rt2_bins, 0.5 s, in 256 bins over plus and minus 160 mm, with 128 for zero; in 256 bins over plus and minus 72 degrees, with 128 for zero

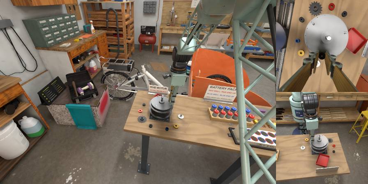R 771 261 148, 0 0 -100, 96 28 0, 23. Base. Camera 61 242 732, 74 29 -60, 36 -93 0

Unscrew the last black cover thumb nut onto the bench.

0 128 129 128 128 128 206 255 128 128 128
